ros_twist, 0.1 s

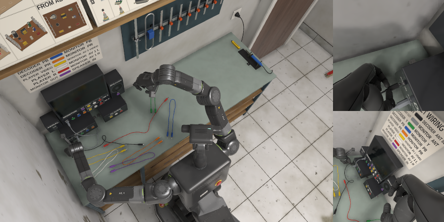R 500 59 527, 0 0 -100, 87 50 0, 8, tips 18 31 106, 18 64 108, 7 43 74, -10 40 66, -22 39 60. L 671 490 24, 50 -45 -74, -6 -87 49, 0, tips 18 -36 106, 18 -57 108, 7 -45 63, -10 -43 57, -22 -42 51. Base. Camera -49 393 1604, 33 -30 -89, -58 -81 6

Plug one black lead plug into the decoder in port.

right_twist: {linear: {x: 0.000, y: 0.000, z: 0.000}, angular: {x: 0.00, y: 0.00, z: 0.00}}
right_gripper: {position: 0.008}
right_thumb: {thumb_x: 0.000, thumb_y: 0.000, thumb_z: 0.000}
right_index: {index_x: 0.000, index_y: 0.000, index_z: 0.000}
right_middle: {middle_x: 0.000, middle_y: 0.000, middle_z: 0.000}
right_ring: {ring_x: 0.000, ring_y: 0.000, ring_z: 0.000}
right_little: {little_x: 0.000, little_y: 0.000, little_z: 0.000}
left_twist: {linear: {x: 0.004, y: 0.002, z: -0.001}, angular: {x: 0.00, y: 0.00, z: 0.00}}
left_gripper: {position: 0.000}
left_thumb: {thumb_x: 0.000, thumb_y: 0.000, thumb_z: 0.000}
left_index: {index_x: 0.000, index_y: 0.000, index_z: 0.000}
left_middle: {middle_x: 0.000, middle_y: 0.000, middle_z: 0.000}
left_ring: {ring_x: 0.000, ring_y: 0.000, ring_z: 0.000}
left_little: {little_x: 0.000, little_y: 0.000, little_z: 0.000}
cmd_vel: {linear: {x: 0.000, y: 0.000}, angular: {z: 0.00}}
